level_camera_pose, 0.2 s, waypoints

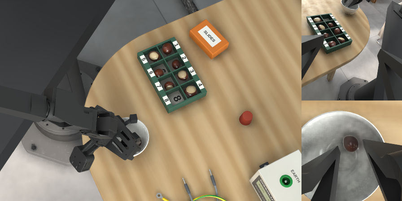R -12 1152 377, 45 89 9, 62 -24 -75, 29. L 81 993 795, -26 41 -87, -96 -6 26, 66. Camera 1199, 3 92 38, 100 -3 0
R497788344545589509562476425029 L520748449474541413404494526066

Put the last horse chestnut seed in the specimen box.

R498791344546589508561475425029 L520748449474542413404495526066
